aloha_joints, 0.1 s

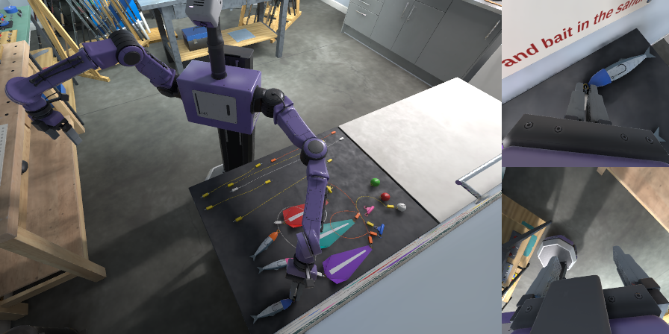R joints 150 -2 -42 81 49 -94 -14, 483 -471 274, 1 0 -100, 0 -100 0, 94. L joints 80 51 88 50 79 48 -13, 720 494 20, 61 2 -79, 2 -100 0, 11. Torso joints 685. Base. Camera 880 376 934, -57 -16 -81, -28 96 1
[1.396, 0.898, 1.544, 0.870, 1.375, 0.845, -0.229, 0.11, 2.627, -0.041, -0.730, 1.413, 0.860, -1.634, -0.238, 1.00, 0.685, 0.000, 0.000, 0.000]

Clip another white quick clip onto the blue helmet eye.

[1.433, 0.912, 1.527, 0.898, 1.359, 0.899, -0.228, 0.00, 2.629, -0.040, -0.730, 1.411, 0.860, -1.638, -0.236, 1.00, 0.684, 0.000, 0.000, 0.000]
